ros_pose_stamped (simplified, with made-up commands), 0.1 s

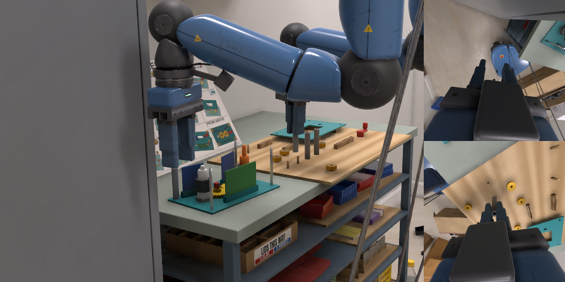R 395 -261 101, 1 0 -100, 92 -38 0, 13. L 371 289 173, 0 0 -100, 0 -100 0, 39. Base. Camera -204 1116 451, 51 -83 -24, -86 -51 -4
right_pose: {position: {x: 0.3955, y: -0.2614, z: 0.1009}, orientation: {x: 0.831, y: 0.556, z: 0.002, w: 0.001}}
right_gripper: {position: 0.0125}
left_pose: {position: {x: 0.3706, y: 0.2888, z: 0.1734}, orientation: {x: -1.000, y: 0.000, z: 0.001, w: 0.001}}
left_gripper: {position: 0.0387}
base: {forward: 0.0000, left: 0.0000, turn_left: 0.000}

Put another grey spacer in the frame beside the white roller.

right_pose: {position: {x: 0.3992, y: -0.2196, z: 0.1194}, orientation: {x: 0.825, y: 0.564, z: 0.001, w: 0.000}}
right_gripper: {position: 0.0094}
left_pose: {position: {x: 0.3704, y: 0.2891, z: 0.1734}, orientation: {x: -1.000, y: 0.000, z: 0.001, w: 0.000}}
base: {forward: -0.0001, left: 0.0001, turn_left: 0.000}
